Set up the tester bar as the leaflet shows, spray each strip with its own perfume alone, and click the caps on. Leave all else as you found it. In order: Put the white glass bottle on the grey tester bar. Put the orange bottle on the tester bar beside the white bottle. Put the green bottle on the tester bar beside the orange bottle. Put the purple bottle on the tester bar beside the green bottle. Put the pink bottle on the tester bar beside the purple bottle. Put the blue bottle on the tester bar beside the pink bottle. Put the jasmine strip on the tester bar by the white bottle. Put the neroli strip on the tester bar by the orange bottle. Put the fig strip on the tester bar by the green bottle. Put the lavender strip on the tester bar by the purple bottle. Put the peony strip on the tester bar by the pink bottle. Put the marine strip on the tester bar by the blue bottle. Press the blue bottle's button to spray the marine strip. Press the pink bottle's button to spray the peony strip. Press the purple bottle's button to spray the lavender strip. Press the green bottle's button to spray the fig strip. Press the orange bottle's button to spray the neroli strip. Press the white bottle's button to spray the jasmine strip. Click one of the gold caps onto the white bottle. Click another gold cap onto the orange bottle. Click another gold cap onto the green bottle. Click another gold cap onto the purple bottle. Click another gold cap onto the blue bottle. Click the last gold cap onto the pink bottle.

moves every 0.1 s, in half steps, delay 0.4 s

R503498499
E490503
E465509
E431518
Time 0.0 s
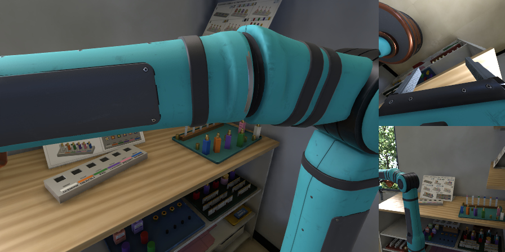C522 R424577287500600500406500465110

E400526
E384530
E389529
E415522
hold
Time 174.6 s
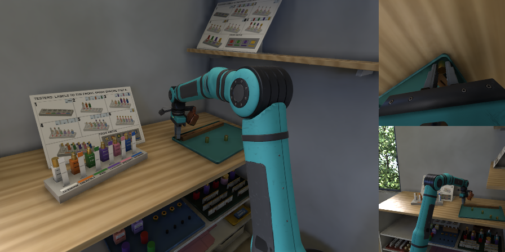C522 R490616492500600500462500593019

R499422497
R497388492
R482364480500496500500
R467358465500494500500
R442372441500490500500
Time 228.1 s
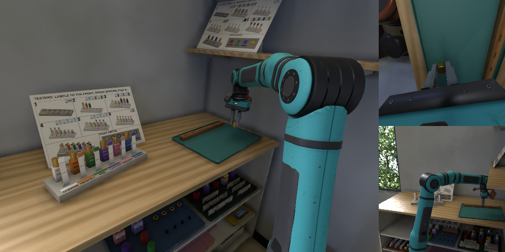C522 R560591486500600500421500561019

R341482441
R342482440
R341482439
R341482441
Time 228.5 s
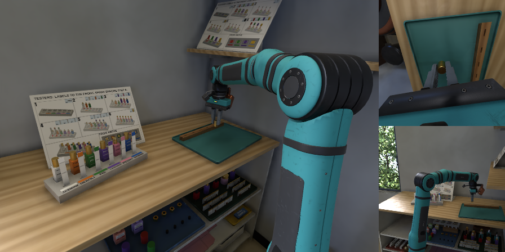C522 R534588477501600500421500561019

R341482441
R341482441
R341480441
R341480441
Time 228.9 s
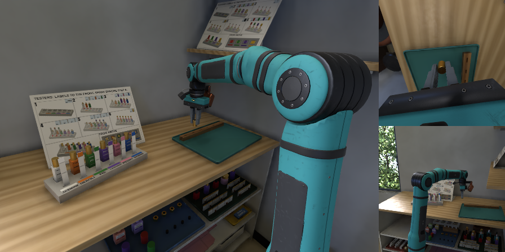C522 R505585466501600500421500561019

R341480442
R341482441
R341482441
R342482440
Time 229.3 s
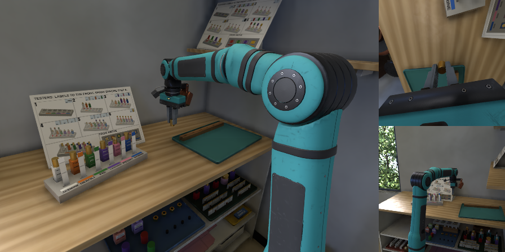C522 R482582458501600500421500561019

R343486442
R351502446
R365520450
R403538464
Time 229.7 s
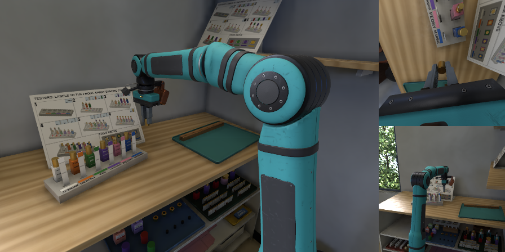C522 R452579447501600500421500561019

R444544480
R479534493
R496518498
hold
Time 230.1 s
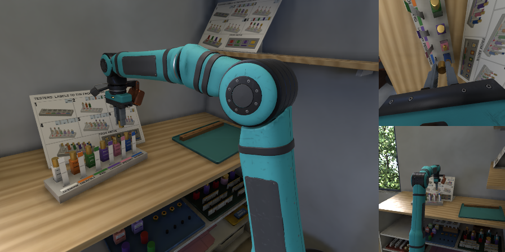C522 R432580439501600500421500561019

hold
hold
hold
hold
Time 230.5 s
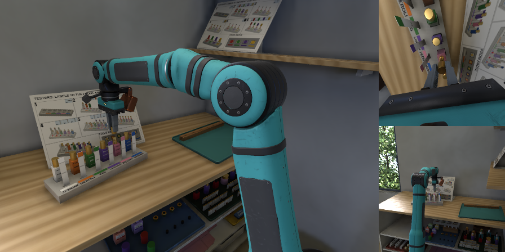C522 R427585438500600500421500561019

R504498499
R506498501
hold
R504496499
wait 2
R502506499
R502518499
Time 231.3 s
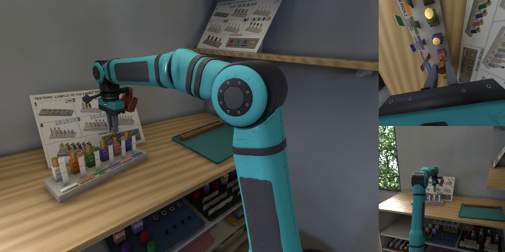C522 R427585438500600500421500561019

R502530499
R503534498
R503532498
R503530498
R502528499
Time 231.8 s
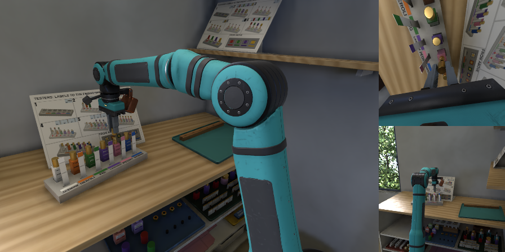C522 R427588438500600500421500561019

R502530499
R502532499
R502532499
R503524500
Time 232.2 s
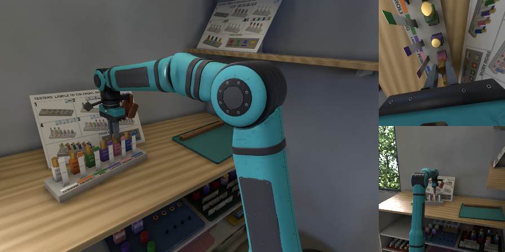C522 R427593438500600500421500561019

hold
R502518499498498501500
R502516499
hold
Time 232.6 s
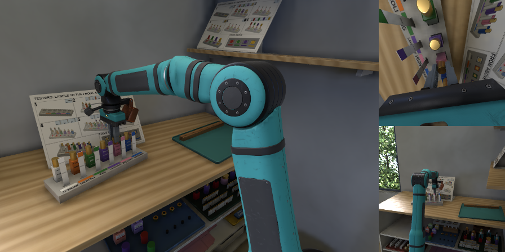C522 R427597438499600500421499561019

hold
R502500499
R502488499
R503486498
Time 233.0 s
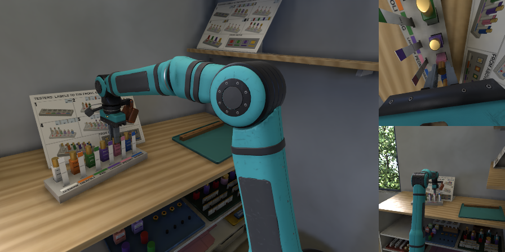C522 R427598438499600500421499561019

hold
hold
hold
hold
R502500499
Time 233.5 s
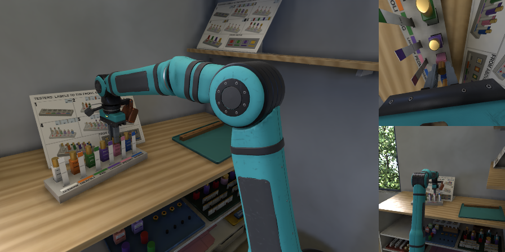C522 R427597438499600499421500561019

R502504499
R502506499
R503504500500500500513
hold
hold
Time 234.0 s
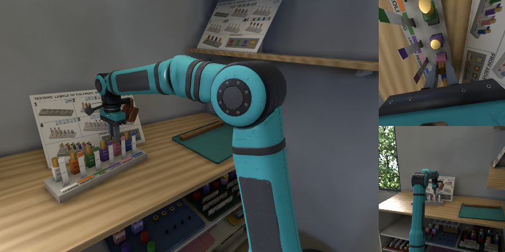C522 R427597438499600499421500561019

R502496499
R502494499
R502482499502500499500
R503466498
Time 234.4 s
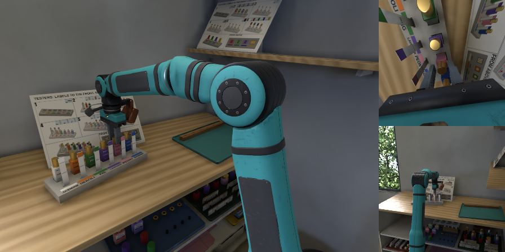C522 R427598438499600499421500561032

R506434495
R511404489
R528384474
R544380456500500500540
R565392433500500500540
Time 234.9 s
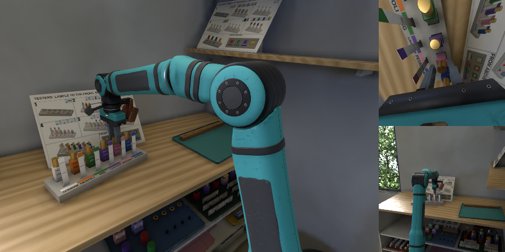C522 R427596438500600500421500561032

R579406419500500500540
R589424409500500500540
R594438405500500500525
R592452407
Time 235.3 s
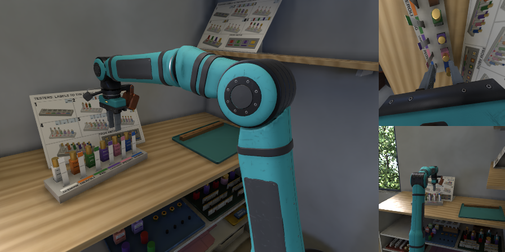C522 R430580435500600500421500561044

R584470413
R560494437
R535514463
R515520486
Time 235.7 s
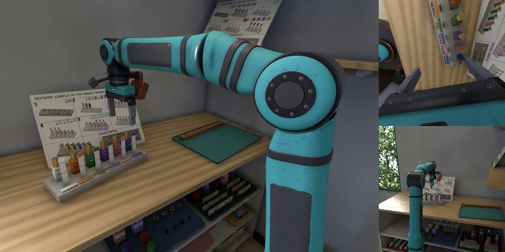C522 R444566421500600501421499561109

hold
hold
hold
hold
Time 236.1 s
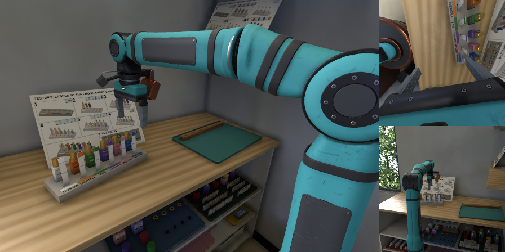C522 R455564409499600501421499561109

hold
hold
hold
hold
